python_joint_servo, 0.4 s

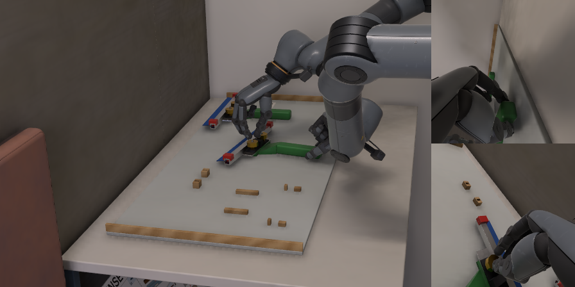R joints 70 69 -86 99 69 -30 29, 664 -206 63, 5 3 -100, 88 48 6, 5, tips 17 36 124, 24 58 125, 6 58 125, -13 40 67. L joints 94 17 -120 90 -17 -35 85, 521 -211 25, 69 -12 -72, -2 98 -18, 10, tips 14 -27 123, 25 -64 125, 6 -45 63, -14 -43 56. Torso joints 625. Camera 238 1329 650, 30 -88 -36, -95 -30 -5
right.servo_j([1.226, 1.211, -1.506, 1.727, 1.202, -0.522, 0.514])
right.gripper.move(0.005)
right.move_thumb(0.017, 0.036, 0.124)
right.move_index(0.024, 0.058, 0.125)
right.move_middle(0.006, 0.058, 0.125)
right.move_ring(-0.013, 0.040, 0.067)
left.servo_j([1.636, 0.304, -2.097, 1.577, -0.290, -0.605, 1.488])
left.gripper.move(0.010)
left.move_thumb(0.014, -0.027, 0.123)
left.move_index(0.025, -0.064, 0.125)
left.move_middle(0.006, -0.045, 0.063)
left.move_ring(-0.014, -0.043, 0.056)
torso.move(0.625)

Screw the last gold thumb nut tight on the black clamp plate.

right.servo_j([1.129, 1.113, -1.234, 1.488, 1.868, -0.731, -0.528])
right.move_index(0.024, 0.057, 0.125)
right.move_ring(-0.013, 0.040, 0.066)
left.servo_j([1.629, 0.294, -2.104, 1.563, -0.288, -0.597, 1.485])
left.gripper.move(0.000)
left.move_thumb(0.021, -0.056, 0.113)
left.move_index(0.023, -0.035, 0.112)
left.move_ring(-0.013, -0.043, 0.056)
torso.move(0.628)
